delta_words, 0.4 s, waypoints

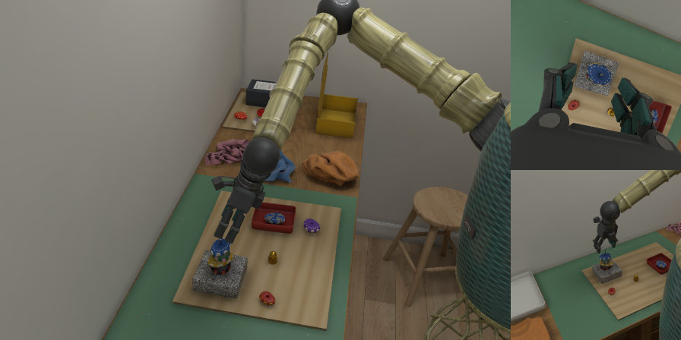R -39 894 1095, -32 94 6, 18 0 98, 72. Camera 1112, 2 55 83, 100 -3 0

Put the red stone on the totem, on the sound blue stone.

R right 61 down 19 near 35 ccw 18
